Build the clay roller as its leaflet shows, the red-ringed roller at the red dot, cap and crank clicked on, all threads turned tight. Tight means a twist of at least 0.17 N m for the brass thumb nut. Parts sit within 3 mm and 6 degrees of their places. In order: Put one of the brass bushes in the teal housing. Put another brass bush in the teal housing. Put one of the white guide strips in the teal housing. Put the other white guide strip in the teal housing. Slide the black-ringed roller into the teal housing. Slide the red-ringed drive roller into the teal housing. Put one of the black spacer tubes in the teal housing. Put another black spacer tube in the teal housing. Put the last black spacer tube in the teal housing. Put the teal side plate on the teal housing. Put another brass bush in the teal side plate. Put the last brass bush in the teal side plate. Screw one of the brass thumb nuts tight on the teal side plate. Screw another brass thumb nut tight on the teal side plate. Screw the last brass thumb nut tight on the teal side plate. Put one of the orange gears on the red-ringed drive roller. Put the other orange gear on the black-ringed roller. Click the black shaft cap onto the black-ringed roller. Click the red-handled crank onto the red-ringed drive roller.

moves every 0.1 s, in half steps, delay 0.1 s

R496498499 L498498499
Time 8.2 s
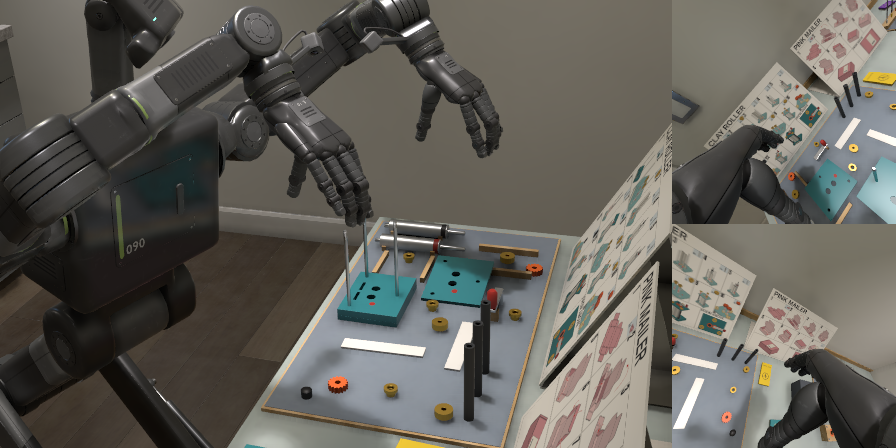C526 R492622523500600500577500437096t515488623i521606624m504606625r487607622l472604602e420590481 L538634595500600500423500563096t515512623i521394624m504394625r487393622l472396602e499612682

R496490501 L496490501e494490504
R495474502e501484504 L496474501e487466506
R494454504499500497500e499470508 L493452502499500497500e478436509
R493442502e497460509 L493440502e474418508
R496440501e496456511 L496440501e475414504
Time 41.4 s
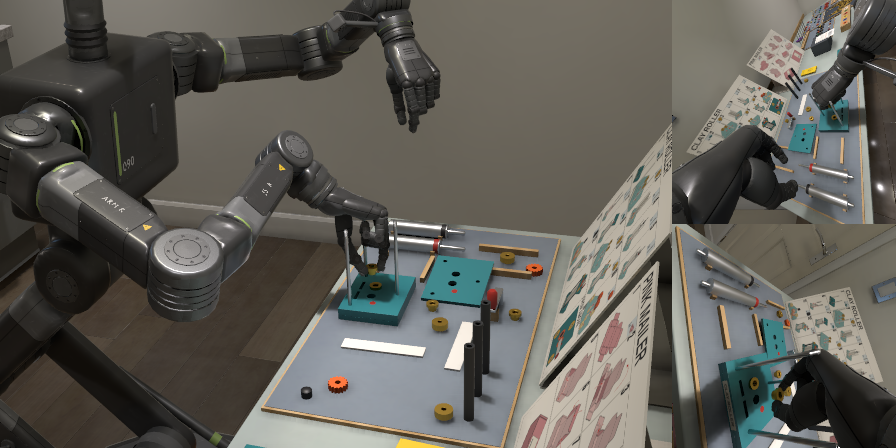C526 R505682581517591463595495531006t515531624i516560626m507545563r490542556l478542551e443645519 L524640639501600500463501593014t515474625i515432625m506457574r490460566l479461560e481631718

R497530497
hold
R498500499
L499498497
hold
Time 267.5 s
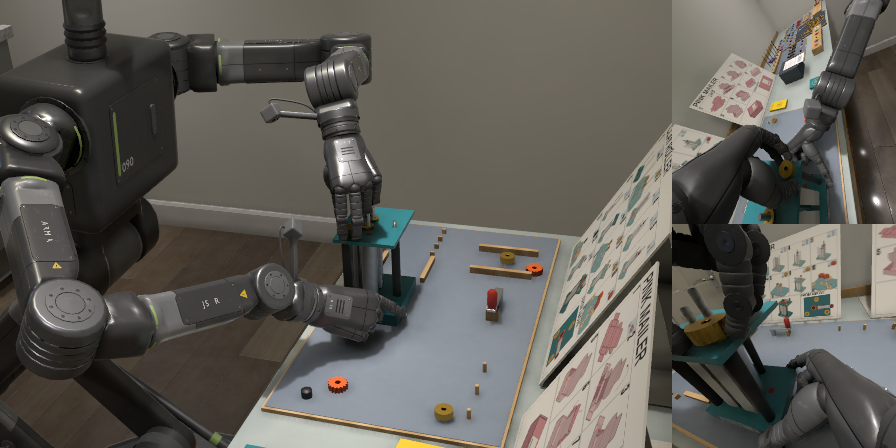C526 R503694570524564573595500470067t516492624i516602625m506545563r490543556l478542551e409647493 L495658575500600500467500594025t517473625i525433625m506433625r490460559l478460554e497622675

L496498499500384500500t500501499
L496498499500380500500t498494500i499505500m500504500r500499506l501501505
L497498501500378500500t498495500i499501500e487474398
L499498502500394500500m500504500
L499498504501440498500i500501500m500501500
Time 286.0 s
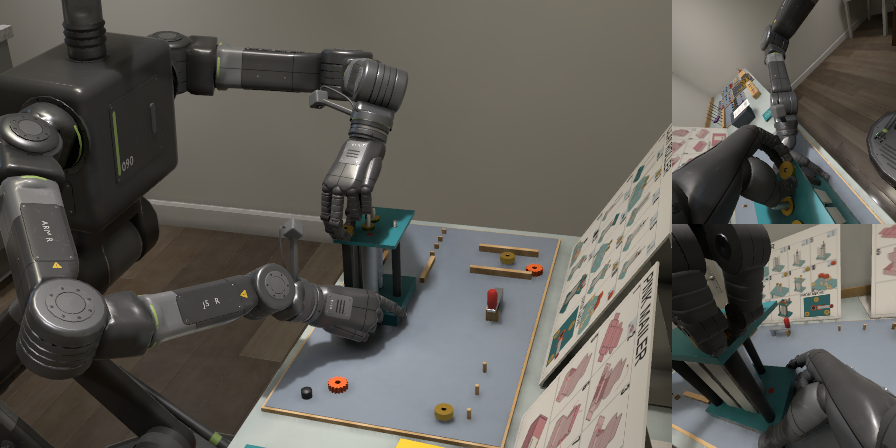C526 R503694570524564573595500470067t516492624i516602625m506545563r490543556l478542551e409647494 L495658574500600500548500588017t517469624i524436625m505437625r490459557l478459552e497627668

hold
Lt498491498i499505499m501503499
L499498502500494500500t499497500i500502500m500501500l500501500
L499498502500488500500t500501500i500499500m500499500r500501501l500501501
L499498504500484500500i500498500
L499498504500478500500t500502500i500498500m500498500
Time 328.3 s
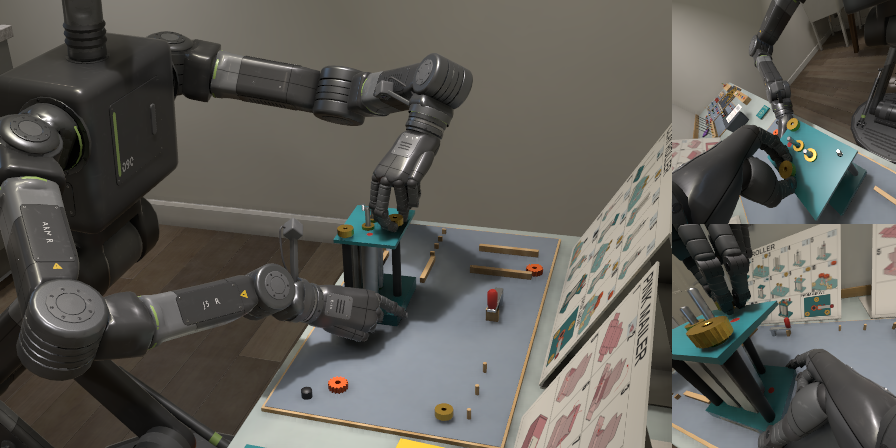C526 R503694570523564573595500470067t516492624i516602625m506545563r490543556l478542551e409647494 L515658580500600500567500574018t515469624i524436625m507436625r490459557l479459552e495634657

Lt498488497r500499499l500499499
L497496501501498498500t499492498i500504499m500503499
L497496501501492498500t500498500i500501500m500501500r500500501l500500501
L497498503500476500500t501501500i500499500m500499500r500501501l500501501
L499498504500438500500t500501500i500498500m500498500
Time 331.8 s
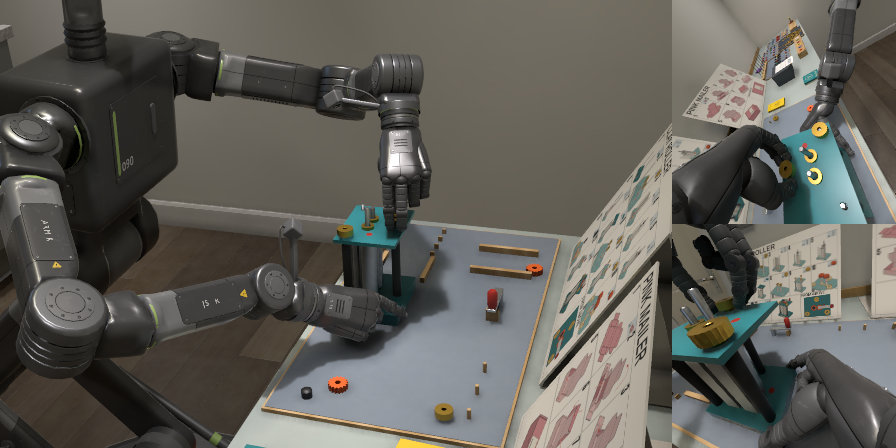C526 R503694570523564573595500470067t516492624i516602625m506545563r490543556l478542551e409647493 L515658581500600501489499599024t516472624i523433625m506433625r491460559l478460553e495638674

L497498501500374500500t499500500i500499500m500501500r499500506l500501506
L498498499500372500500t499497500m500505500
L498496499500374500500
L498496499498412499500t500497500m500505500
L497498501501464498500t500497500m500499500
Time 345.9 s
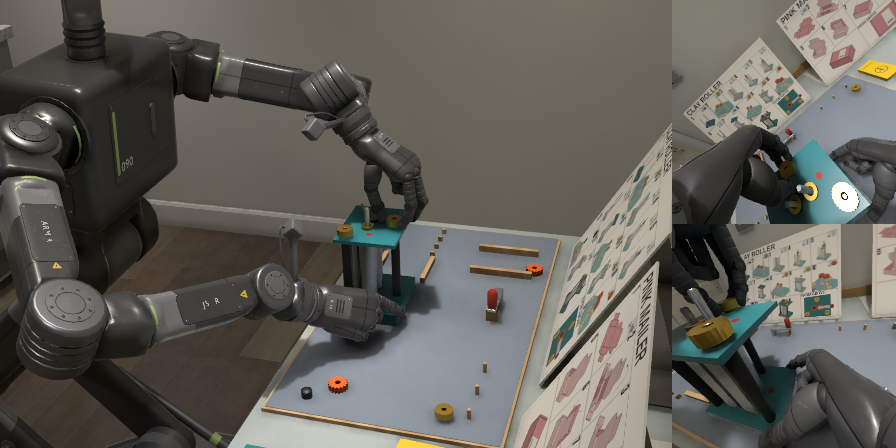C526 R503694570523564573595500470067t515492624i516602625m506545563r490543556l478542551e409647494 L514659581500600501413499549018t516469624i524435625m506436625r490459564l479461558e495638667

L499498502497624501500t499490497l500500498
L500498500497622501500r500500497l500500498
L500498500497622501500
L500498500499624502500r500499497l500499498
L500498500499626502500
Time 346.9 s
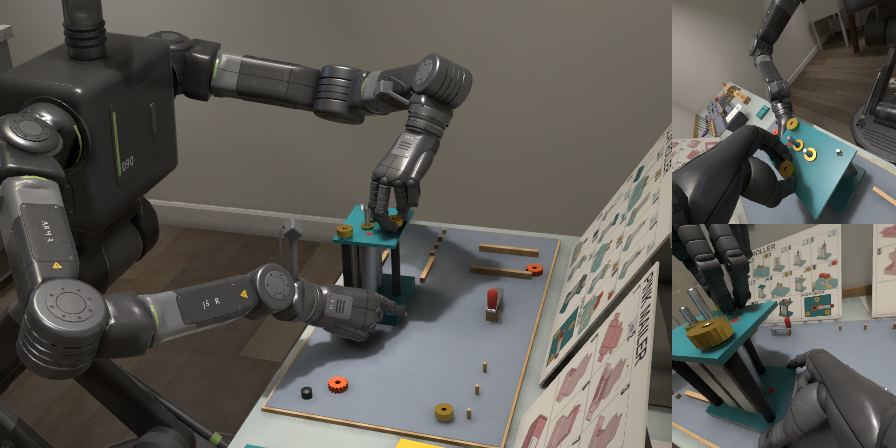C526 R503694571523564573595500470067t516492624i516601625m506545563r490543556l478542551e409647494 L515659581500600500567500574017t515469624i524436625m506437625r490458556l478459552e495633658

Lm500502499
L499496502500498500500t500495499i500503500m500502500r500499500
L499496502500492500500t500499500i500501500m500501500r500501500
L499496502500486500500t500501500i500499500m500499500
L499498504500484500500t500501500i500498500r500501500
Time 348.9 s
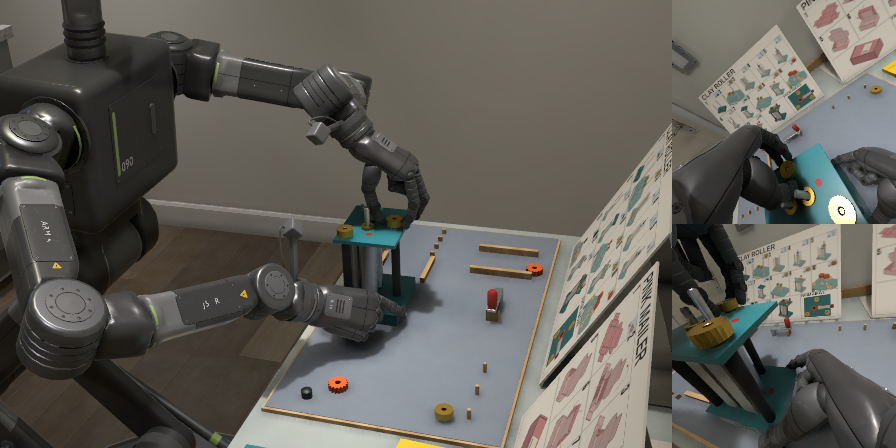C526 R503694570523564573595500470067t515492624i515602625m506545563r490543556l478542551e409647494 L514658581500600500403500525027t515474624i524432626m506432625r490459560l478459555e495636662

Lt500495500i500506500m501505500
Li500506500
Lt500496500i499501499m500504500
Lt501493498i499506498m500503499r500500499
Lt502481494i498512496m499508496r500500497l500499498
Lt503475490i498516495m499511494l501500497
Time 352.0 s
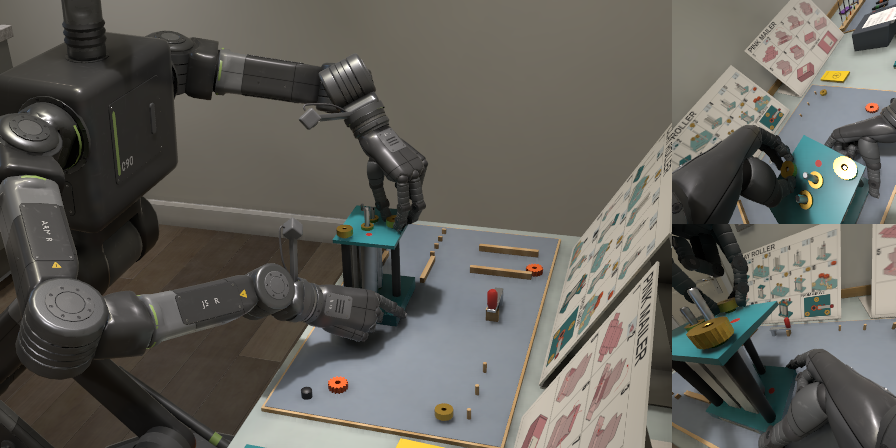C526 R502694570523564573595500470067t515492624i515601625m506545563r490543556l478542551e409647494 L514658581500600500432500573015t515468624i525437626m506439624r490457556l478458551e495636673

L497498501500548500500t503472488i495518493m500512495
L497498501500548500500
L497498501500540500500
hold
hold
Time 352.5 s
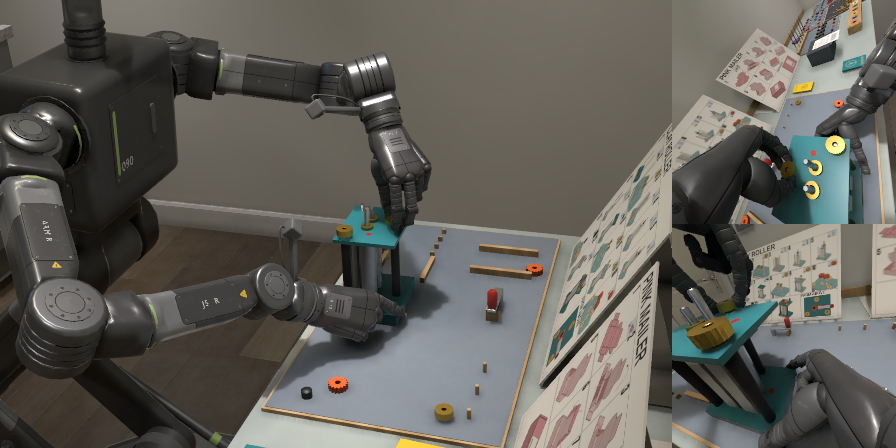C526 R502694570523564573595500470067t515492624i515601625m506545563r490543556l478542551e409647494 L514658581500600500461500592016t515468624i523436626m506439625r490457556l478458551e495637676

hold
L497498501500516500500
L497498501500530500500
L499498502499540502500
L497498501499542502500
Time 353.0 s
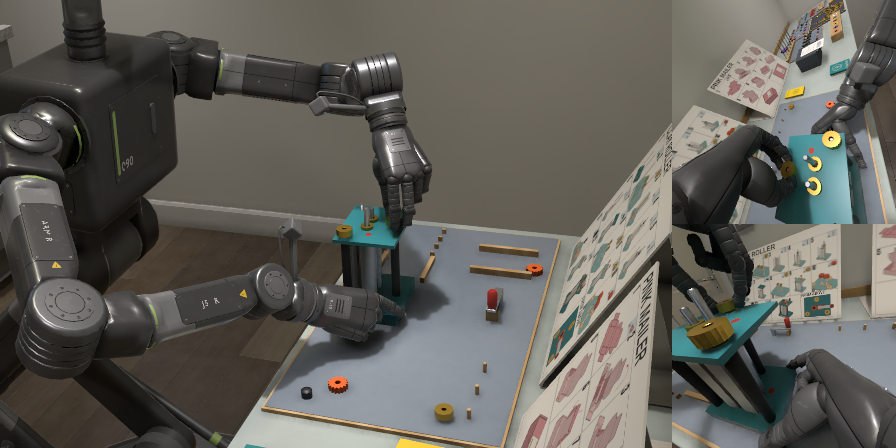C526 R502694570523564573595500470067t515492624i515601625m506545563r490543556l478542551e409647493 L515658581500600500473500596015t516468624i523436626m506439625r490457556l478458550e495637676

L497498501500542500500
L497498501500538500500
L497498501500526500500t500471487i498519493m500510495
L497498501500514500500
hold
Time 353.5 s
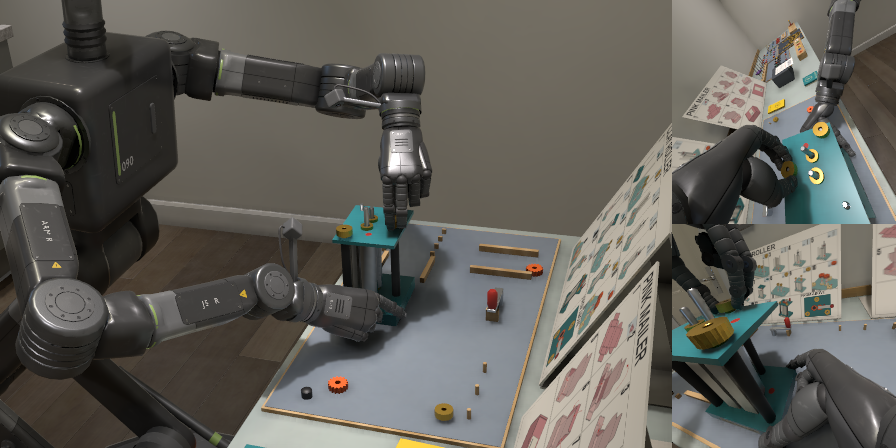C526 R502694570523564573595500470067t515491624i515601625m506545563r490543556l478542551e409647493 L515658581500600500501500600015t517468624i523436626m506440624r490457556l478458550e495637674

hold
hold
L496498501500514500500
L496498501500528500500t498471488m500509496
L496498501502538501500
L496498501502538501500
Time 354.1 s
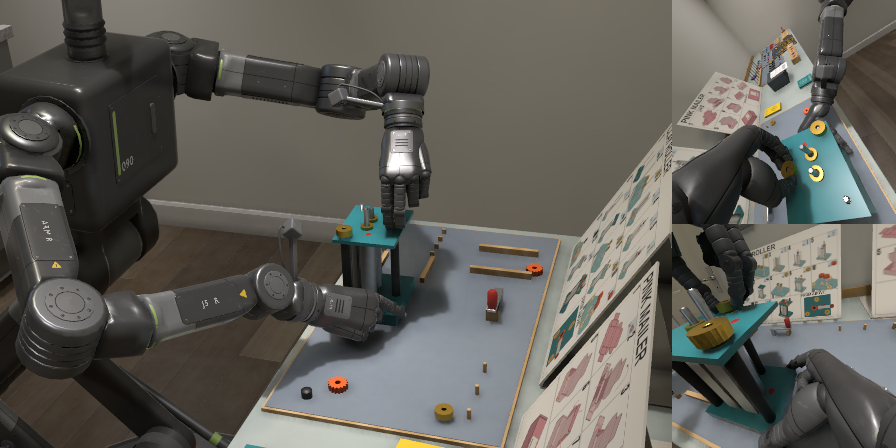C526 R502694570523564573595500470067t515491624i515601625m506545563r490543556l478542551e409647493 L515658581500600500507500600015t517468624i523436626m506440624r490457556l478458550e495637672

L496498501500526500500
hold
hold
hold
L497498503502514501500
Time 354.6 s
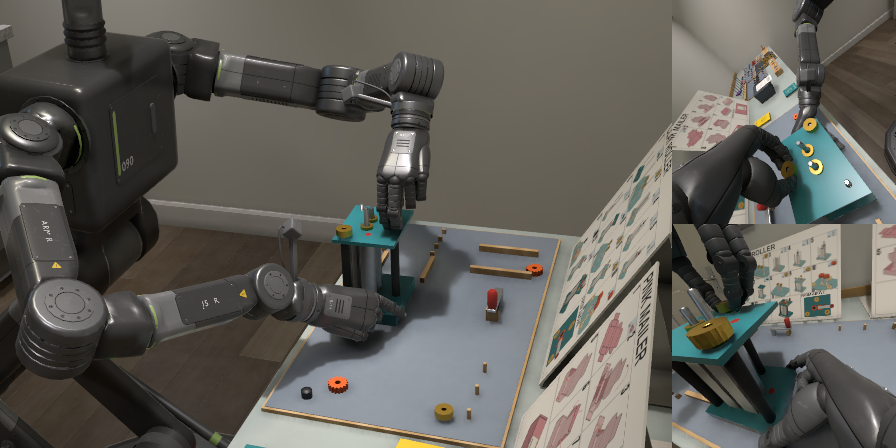C526 R502694570523564573595500470067t515491624i515601625m506545563r490543556l478542551e409647494 L515658581500600499527501596015t516469624i523436626m506440624r490457556l478458550e495637669

L497498503502526501500
L495498502502524501500
Lt497471488
hold
L497498503500502500500
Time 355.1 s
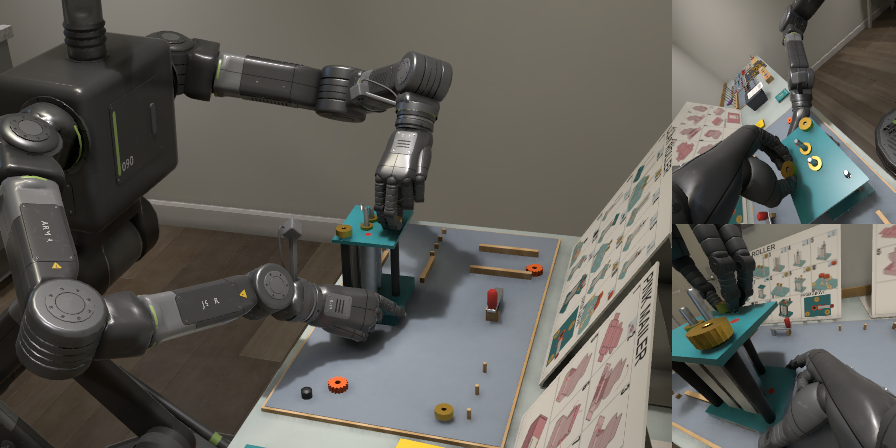C526 R502694571523564573595500470067t515491624i515601625m506545563r490543556l478542551e409647494 L515658581500600500538500593015t516469624i523436626m506440624r490457556l478458550e495636667

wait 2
Lt497478491i499514495m500507497
L497496501t499492498i500505499m500502499
Lt500501500i500499500m500499500
Lt500501500i499499500m500499500
Lt499501500i499498500m500498500
L497498503t499501500i499498500m500498500
Lt499505500i500495500m500494500r500501501l500501501
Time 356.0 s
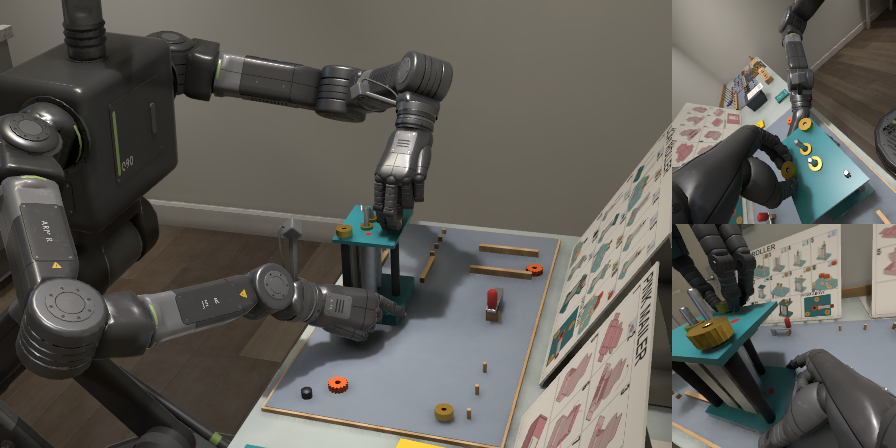C526 R502694571523564573595500470067t515491624i515601625m506545563r490543556l478542551e409647494 L515658580500600500539500592020t516471624i523434626m506438625r490457556l478458550e495636666

Lt499505500i500496500m500493500r500500503l501503503
Li501498500r500501504l500501504
Lt500501500m500498501r500503505l501501503
Lr500502506l501500506
Rt499513503i500488503
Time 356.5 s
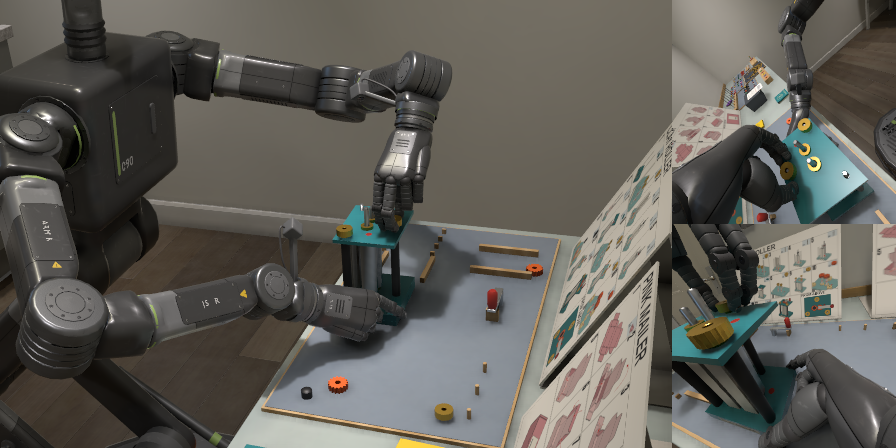C526 R502694570523564573595500470067t515491624i515601625m506545563r490543556l478542551e409647494 L514658581500600500539500592031t515476624i524430626m506430625r490459560l478460554e495636667

Rt500499500i500499500 Lr500499503
R500498500i500501500 Lr500500502
R499498502t500499500 Li500500499l500500501
R497494497i499501500
R493488489t499500500i500501500
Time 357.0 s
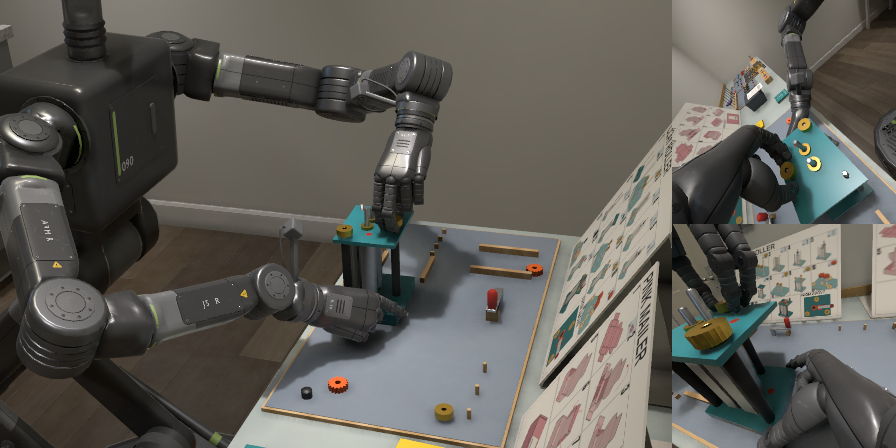C526 R503694570523564573595500470072t516487623i516604624m506545563r490543556l478542551e409647493 L514658581499600500539500592030t515476624i524431626m506431626r490460566l479461559e495636667

R491476476t499499500i499502499m500499504r500500503l500498503
R487464464m500499506r500499504l500499503
R486460461t499500500i499502499m500500506r500498507l501498506
R486466468t500501500i500502499m500500506l500500504
R492478480m500500505r500500504l500500503
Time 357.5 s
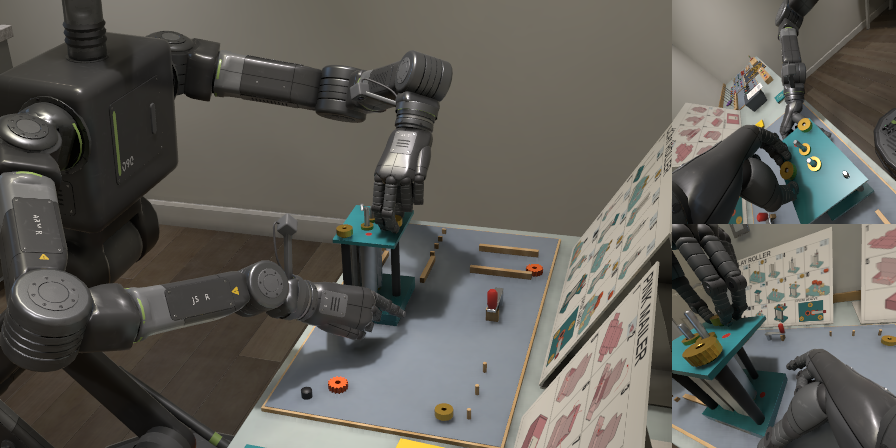C526 R501689564523565573595500469073t515487623i515604624m506544568r490541560l478541554e405641490 L514658581500600500539500592030t515476624i524430625m506431626r490460566l479461560e495636667

R495490490i500502499m500499504r500500502l500500502
Ri500503499r500500502
Rm500500501
Rm500500501r500500502l500500501
R499496504r500499501
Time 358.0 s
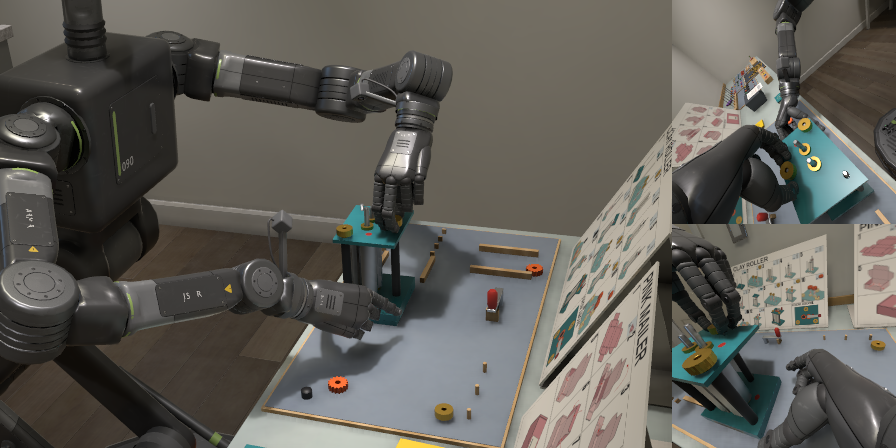C526 R500686561523564573595500470071t515488623i515604624m506543574r490541565l478540558e403637488 L514658581499600500539500592030t515476624i524430625m506431626r490460566l479461560e495636667

Rl500499501
Rl501499501
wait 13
Ri502501500m499501510
Ri505501500m499510530
Ri507501500m499538546
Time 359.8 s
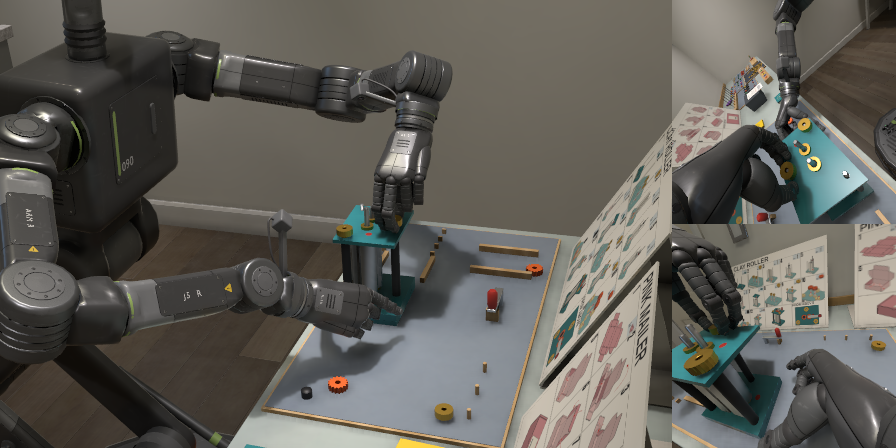C526 R500686561523564573595500470071t515488623i516605624m506543576r490540566l479539560e403637488 L514658581500600500539500592030t515476624i524430625m506431626r490460566l479461560e495636667

Ri506501500m501553540
Rm501545521
Rm501528503
Rm500515499
hold
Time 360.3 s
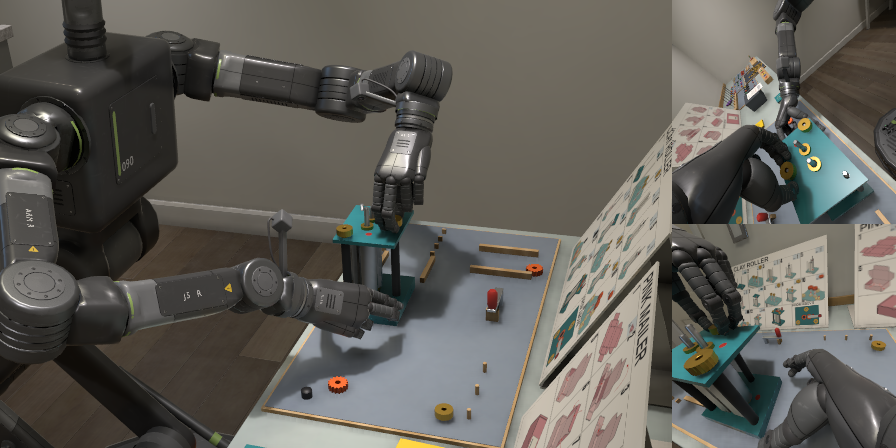C526 R500686561523564573595500470096t515488623i523605625m506598626r490540566l479539560e403637488 L514658581500600500539500592030t515476624i524430625m506431626r490460566l479461560e495636667

hold
Rm500501500
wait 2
R503498497496496501500t500504501i501498500m500498500
R506498489493490502500t500513502i501493501m500493500
R514498477489484502500t500518501i500489500m500487500
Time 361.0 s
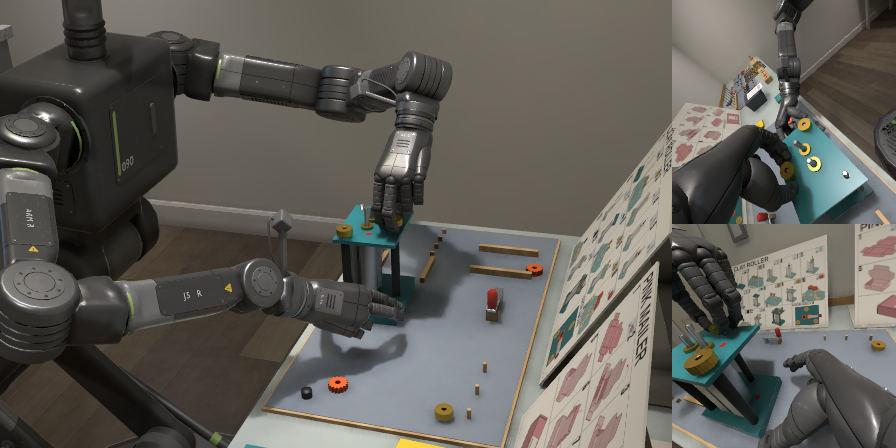C526 R500686561523565573595500470096t515488623i523604625m506606625r490540566l479539560e404637488 L514658581500600500539500592030t515476624i524430625m506431626r490460566l479461560e495636667

R517498470483478505500t500515501i500493499m500487500e547412504
R522496461482480504500t500512500i500496498m500488500e544414507
R522494461482482502500t500512500i500494499m500488500e530444506
R518496466485484501500t500514500i500489500m500488500e513490505 Le502492501
R515496474485480501500i500488500m500488500
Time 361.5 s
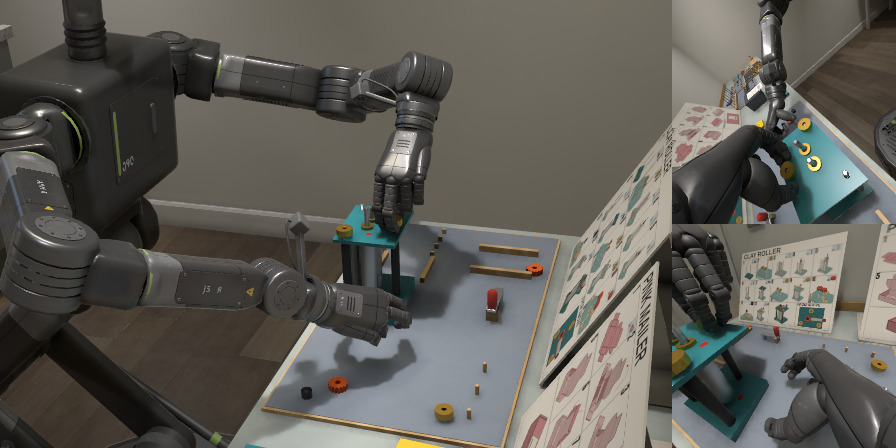C526 R504686553511574567599500484064t515510624i524591625m506588625r490540566l479539560e412621489 L515658581499600500539500592030t515476624i524430625m506431626r490460566l479461560e495636667

R517494468482476502500t500503500i500488500m500489500
R523496459478470501500t500502500i500494500m500495500
R527496452475468500500i500495500m500497500
R528496448473466497500t500501500i500499500
R528496450473466497500t501508498i500496499m500495499r500501498l500500499
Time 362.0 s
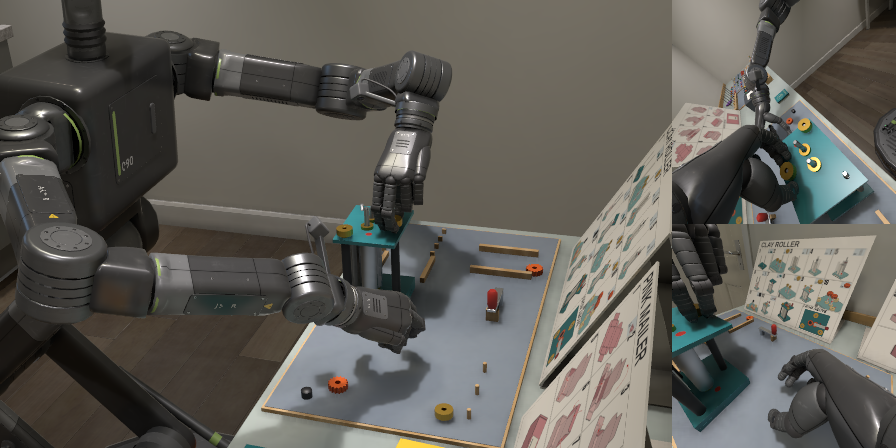C526 R509686544498583556600500504040t515520624i523576625m506574625r490540566l479539560e414626491 L514658581500600500539500592030t515476624i524430625m506431626r490460566l479461560e495635667

R527496448474466495500t500500499i500499500m501500500r500501500l499500500
R526496450472466495500t500507499i500496500m500497500r500500499l500500499
R526496450473466493500t499497501i500500501m500502501r500500501l500500501
R527496448474466491500
R527496448476466490500t500496501i500501500
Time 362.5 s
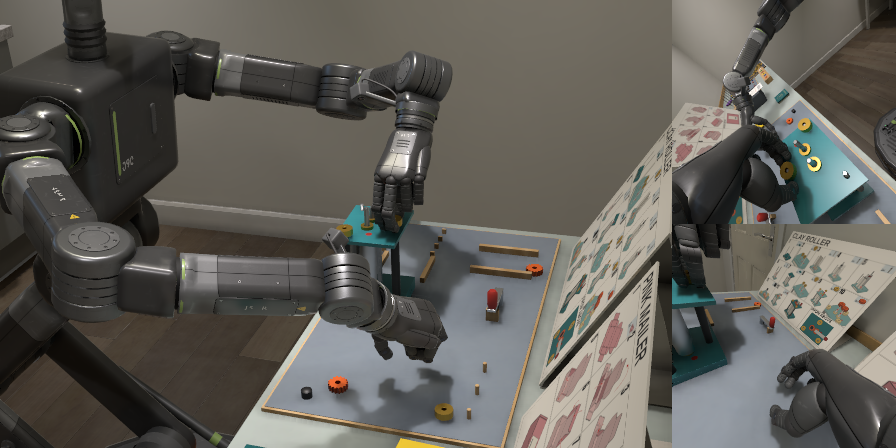C526 R515687531488593535595500532032t515525624i523572625m506571625r490540565l479539559e422628495 L514658581500600500539500592030t515476624i524430625m506431626r490460566l479461560e495635667

R526498450477466488500
R526498450475466487500
R524498449476468485500
R524496449477468486500
R523498453480468485500
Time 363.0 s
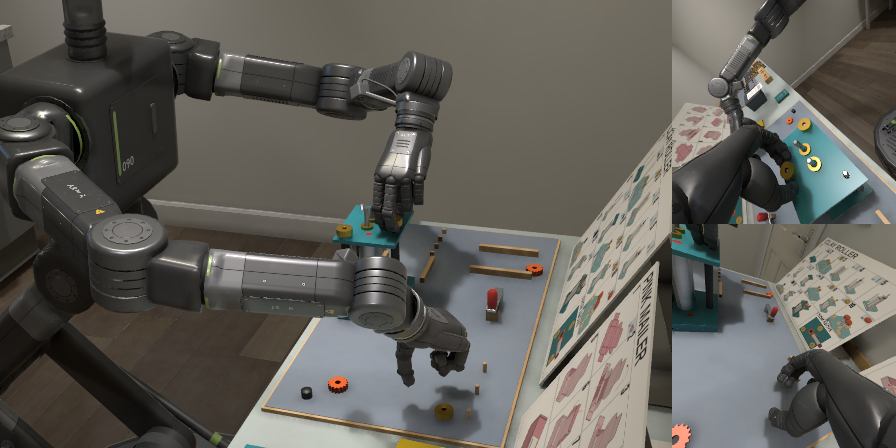C526 R521687519490598516584499554037t515521624i523573625m506573626r490540566l478539560e431629502 L514658581500600500539500592030t515476624i524430625m506431626r490460566l479461560e495635667

R520502456482470485500
R514504467485478488500
R507504481490488492500
R502502494495494496500
R498500499
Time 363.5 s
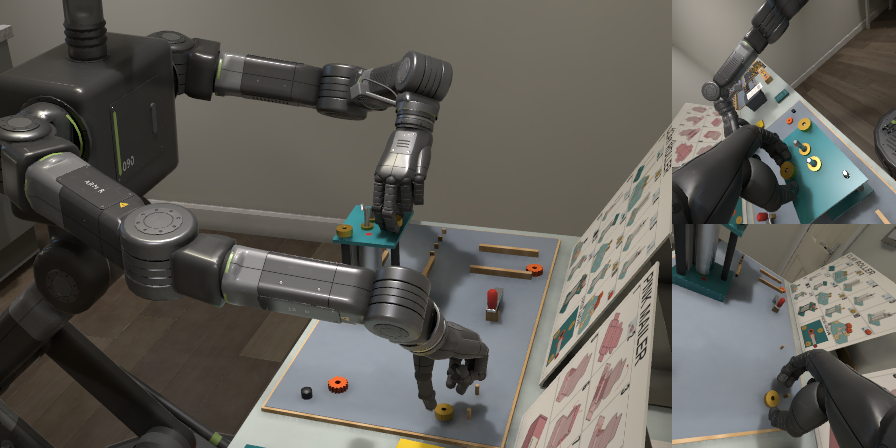C526 R527688508499600501570500571037t515521624i523573625m506573626r490540566l478539560e439630509 L514658581500600500539500592030t515476624i524430625m506431626r490460566l479461560e495635667

hold
hold
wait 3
R497508501
R497520503
R499530504
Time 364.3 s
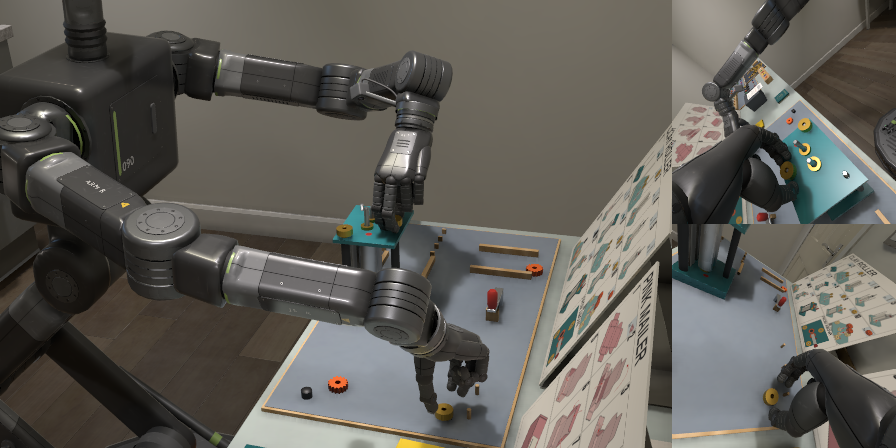C526 R527689507500600500569500573037t515521624i523573625m506573626r490540566l478539560e440630510 L514658581499600500539500592030t515476624i524430625m506431626r490460566l479461560e495635667

R499528504t500504500i500497500m500497500
R499520504t500506500i500495500m500494500
R497510503i500495500
Rt500505500i500495500m500494500
Rt500504500i500495500m500494500
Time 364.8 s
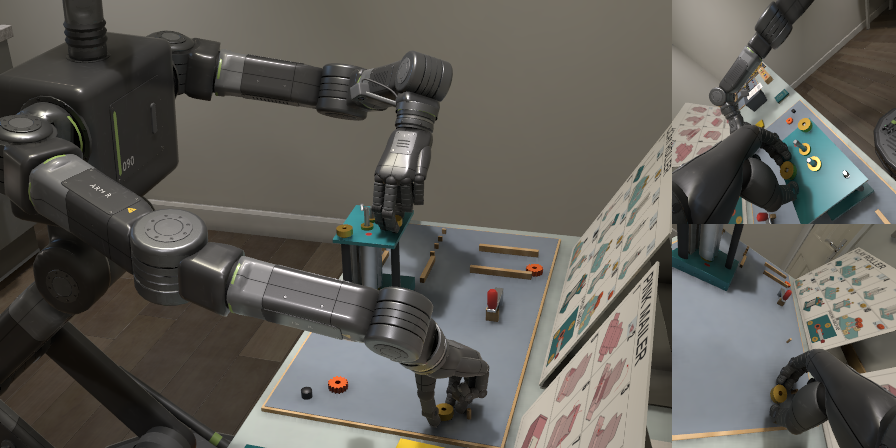C526 R527695507500600500569500573028t515526624i523569625m506568626r490540566l478539560e441634512 L514658581499600500539500592030t515476624i524430625m506431626r490460566l479461560e495635667

Rt500504500i500495500m500494500
Rt500504500i500494500m500494500
Rt500499500i500499500m500494500
Rt500502499i500498499m500499499
Rt500508498i499497499m500498498r500500499l500500499
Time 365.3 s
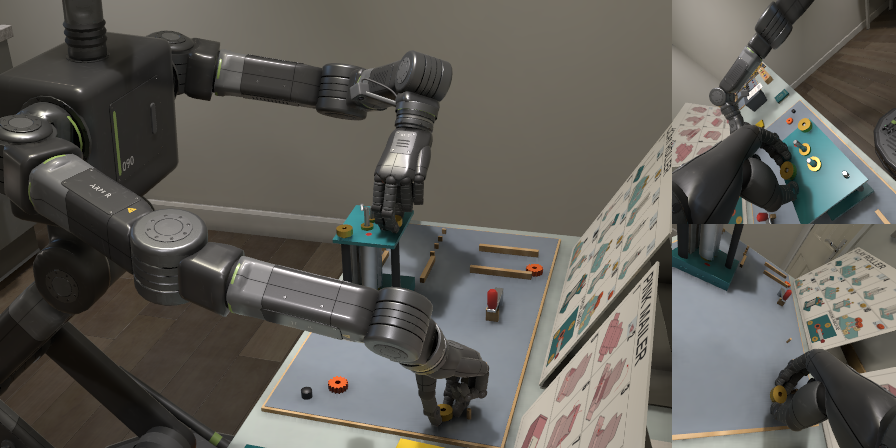C526 R527695507500600500569500573019t515528625i524564626m506561626r490540566l478539560e441633512 L514658581500600500539500592030t515476624i524430625m506431626r490460566l479461560e495635667

Rt501513497i499495499m500497498r500500497l501500497
Rt501511498
Rt501509498r500500497
Rr500500497l501500497
R497496503
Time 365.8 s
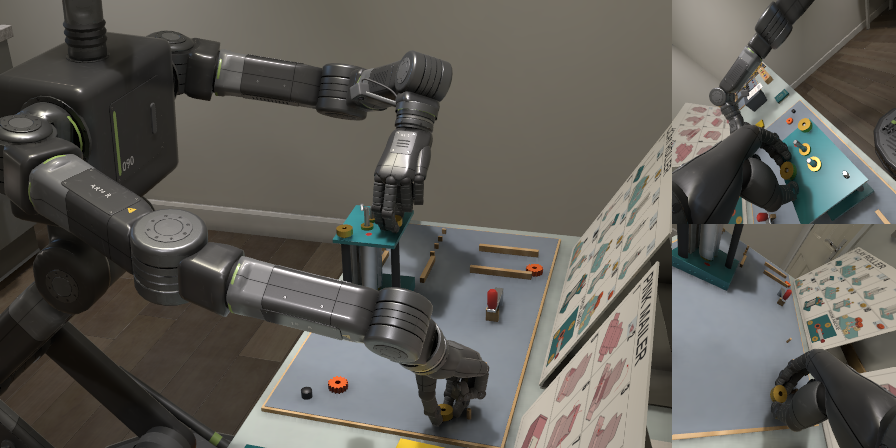C526 R527695507500600500569500573018t515530625i524564626m506561626r490540563l479539557e441634512 L514658581499600500539500592030t515476624i524430625m506431626r490460566l479461560e495635667

Rt501509497i499494498m500496498r500500497
Rt501510497r500500497l500500498
Rl500500498
Rr499501497l500501498
hold
Rt501511497l500501499 L499492502
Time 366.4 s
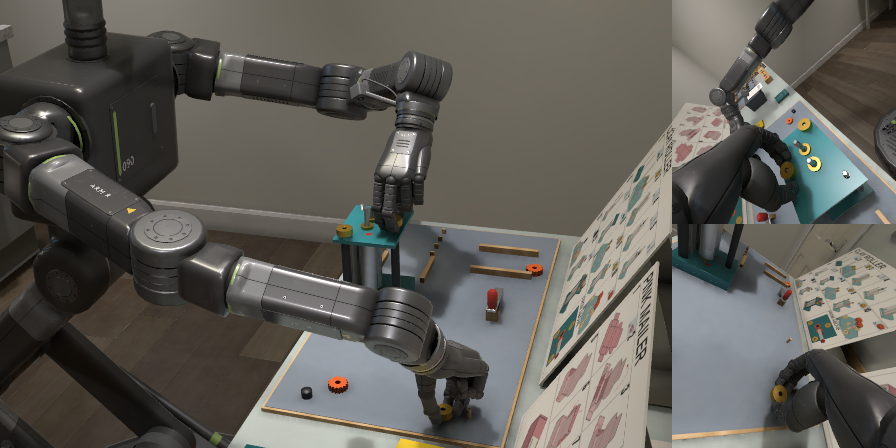C526 R527695507500600500569500573018t515529624i524564626m506560625r490541558l479540553e441634512 L514658581499600500539500592030t515476624i524430625m506431626r490460566l479461560e495635667

Rr500501499l500501499 L499484502
Ri499494498m500496498 L497472501
Rm500495498r500501499l500501499 L497464501
Rt501512497i499493498r500501499 L497466501
Rr500502499
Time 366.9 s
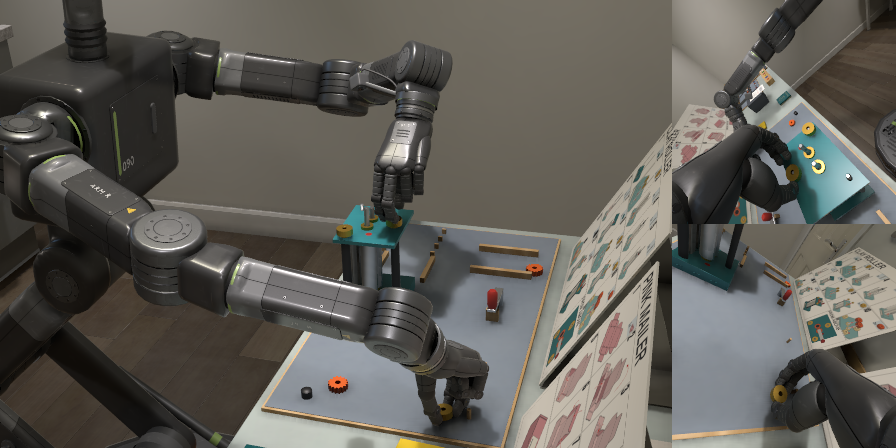C526 R527695507500600500569500573017t515530624i524564625m506560625r490542556l478541551e441633512 L515653580500600500539500592030t515476624i524430625m506431626r490460566l479461560e496633667

hold
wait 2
Lt499503501i499495502m500504497
Lt499514502i497483503m499517486
Lt500527501i495472501m499524469
Lt500531498i493471497m500521460
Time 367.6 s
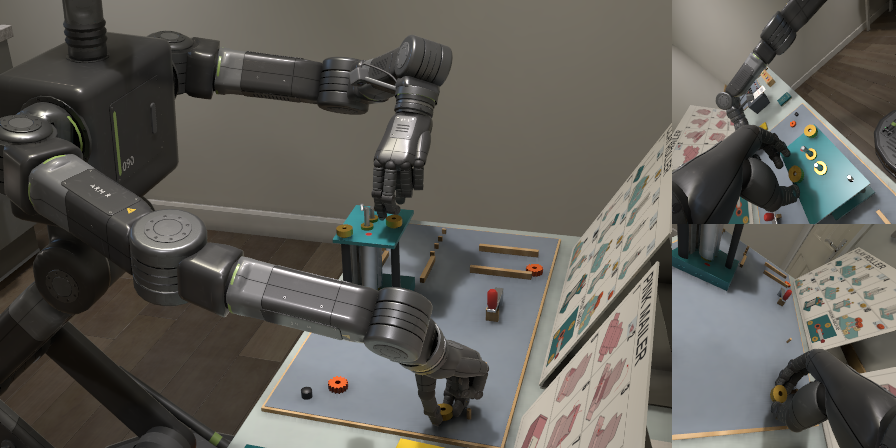C526 R527695507500600500569500573017t515530624i524564625m506561625r490543556l478542551e441633512 L514652580499600500539500592038t514484626i522419628m505442617r490460566l479461560e496632666

L499496504t501523497i494481496m501508468
Lm501500481
Lm501500491
Lm500501495
hold
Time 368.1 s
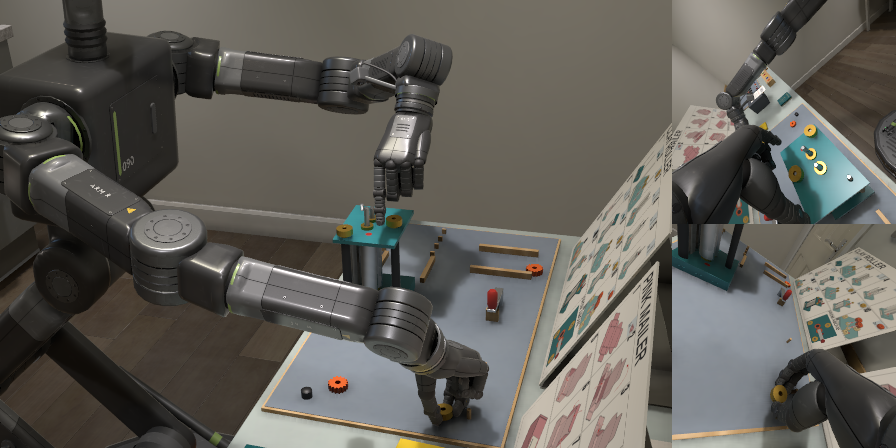C526 R527695507500600500569500573017t515530624i524564625m506561625r490543556l478542551e441633512 L514652581499600500539500592071t516512623i515395624m506456576r490460566l479461560e496632666

hold
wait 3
L499498504502496501500
L498498506502490505500
L499498510503480510500
L499496515504472514500
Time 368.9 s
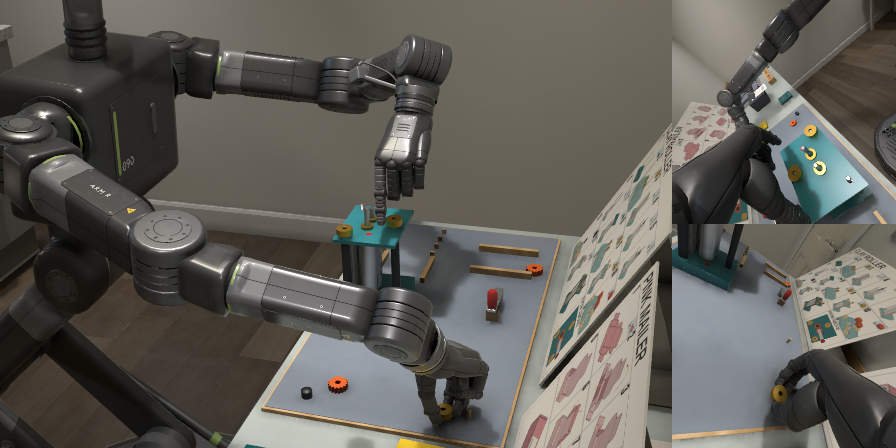C526 R527695507500600500569500573017t515530624i524564625m506561625r490543556l478542551e441633512 L514652581498600501535500594071t516512623i515395624m506457574r490460566l479461560e496632666

R497488503 L502496520505464517500
R496476505 L501496522504462518500
R492454516e485472476 L501498522504462520500
R488436534499496502500e475462468 L500496519502464520500
R481426561499494502500e463456460 L500496519502462520500
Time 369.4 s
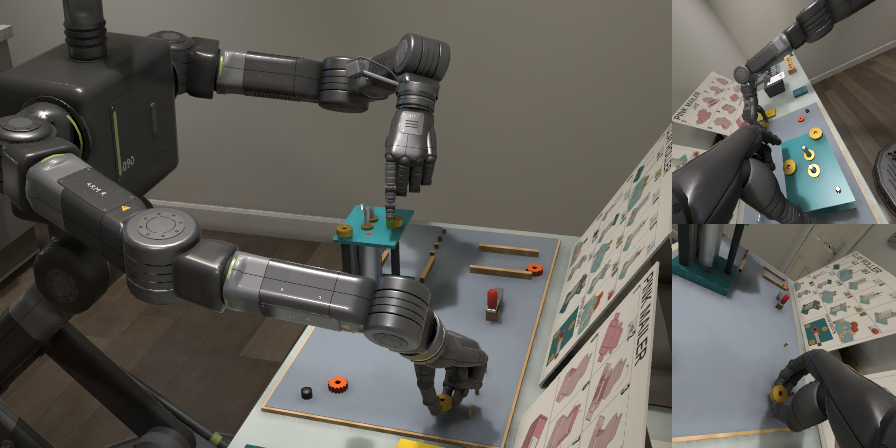C526 R526690508500600500569500573017t515530624i524564625m506561625r490543556l478542551e439632509 L514651585483598501507500600071t516512623i515395624m506457574r490460566l479461560e496633672

R477426583500492500500e466462463 L499498521500462519500
R474428599500492500500e470462471 L501496522497462520500
R472428605500490500500e481462481 L500498523495464520500
R472430607500490500500t502512497e487462489 L500500523495462520500
R472432605502490501500e495464496 L500500523496462518500
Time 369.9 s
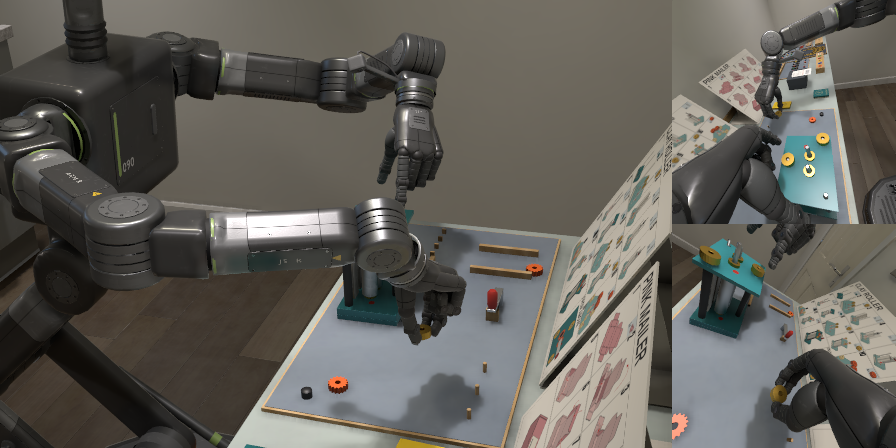C526 R521673528500600499564501577017t515530624i524564625m506561625r490543556l478542551e431622501 L514651589468594492477500597071t516512623i515395624m506457574r490460566l479461560e495636680

R470430604502490501500e501464503 L498502523493462519500
R470432604502490501500e506464506 L498502523492464518500
R472430605500490500500e512462513 L498502523492464518500
R472434607500490500500e519464517 L498504523490462516500
R472436607500488500500e519466519 L497506522490462516500
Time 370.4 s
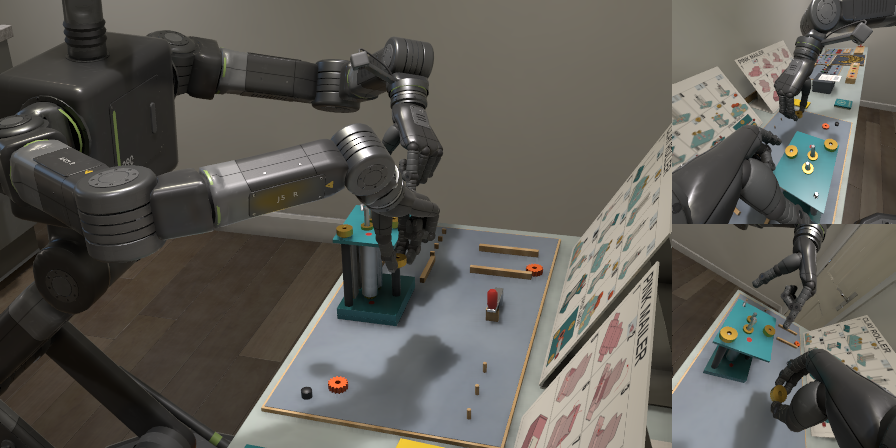C526 R514658552500600499557500582017t516530624i524564625m506560625r490543556l478542551e431613501 L514652593459588476448500586071t516512623i515395624m506457574r490460566l479461560e492640691

R471442608502488501500e523464525 L497512522488462515500e480518552
R471446608502490501500 L497520522487462514500e475518553
R470456610500490500500 L497532522487462514500
R468480610500490500500 L497556522485464514500
R468504610500488500500 L497576522485464514500
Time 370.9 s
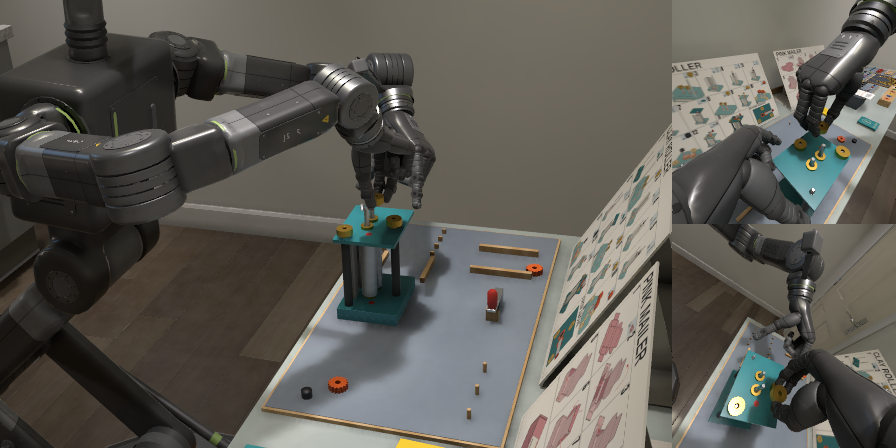C526 R507646578500600499550501587017t516530624i524564625m506560625r490543556l478542551e436604507 L513656598460580454424500566071t516512623i515395624m506457574r490460566l479461560e486645703

R473530596502490501500 L495596521483462511500
R479542578500492500500e526506528 L493600521483462511500
R486540546 L493600519484464509500
R491526520 L494592517485466507500
L494572513488474504500
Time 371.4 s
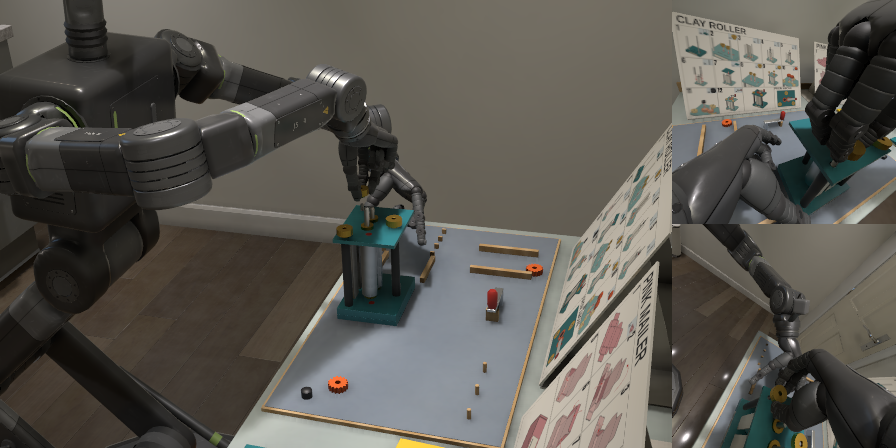C526 R502652596500600499545501590017t516530624i524564626m506560625r490543556l478542551e443603514 L513676602469570435410499543071t516512623i515395624m506457574r490460566l479461560e474656714

R496504499 L495548509490482503500
L497522503496490501500
R498498499
hold
L498498499
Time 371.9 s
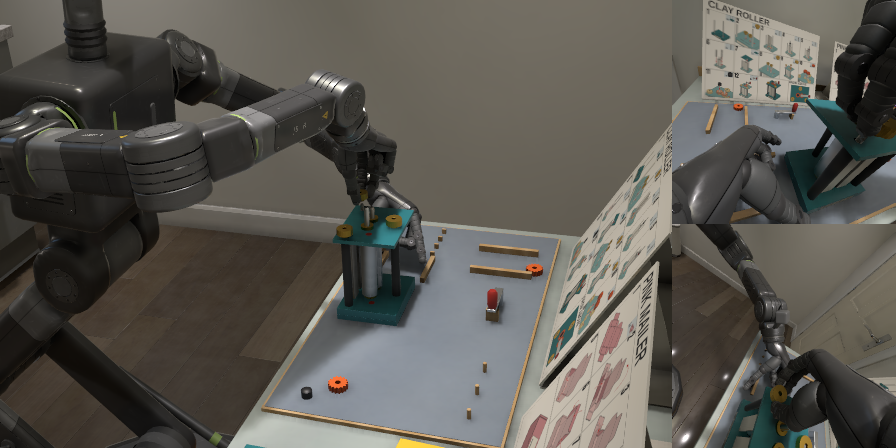C526 R502654597500600499545501590017t516530624i524564626m506560625r490543556l478542551e444604515 L513687603477564427405500530071t516512623i515395624m506457574r490460566l479461560e466663717

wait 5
R499498496 L497498497
hold
hold
R496498499
R496498499
hold
hold
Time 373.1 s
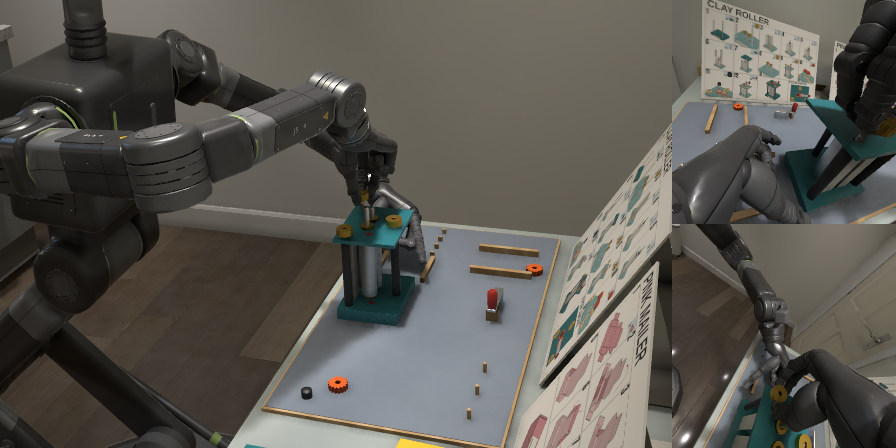C526 R502654596500600499545501590017t516530624i524564625m506560625r490543556l478542551e443605514 L513687603477564427405500530071t516512623i515395624m506457574r490460566l479461560e466663717

hold
hold
hold
Rt501512497m500496499
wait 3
L498500495
L494508487
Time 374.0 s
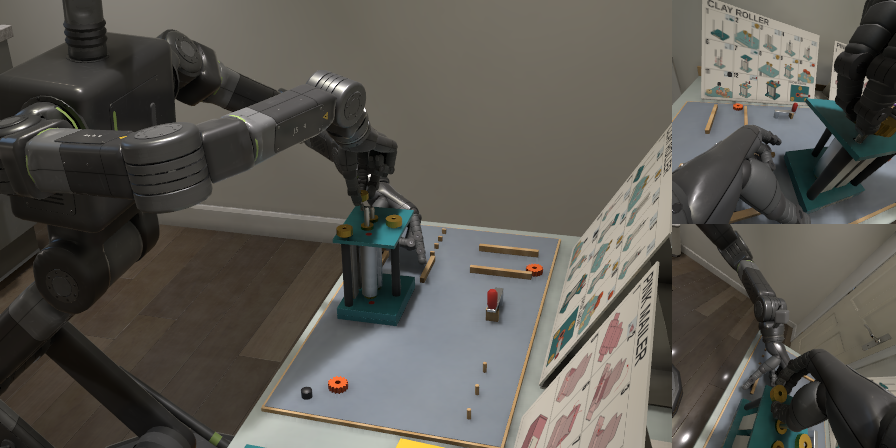C526 R502654596500600499545501590017t516530624i524564626m506561626r490543556l478542551e443605514 L513687603477564427405500530071t516512623i515395624m506457574r490460566l479461560e466663717

L491516478
L488522473
L488520473498500499500
L490518475
L490516480
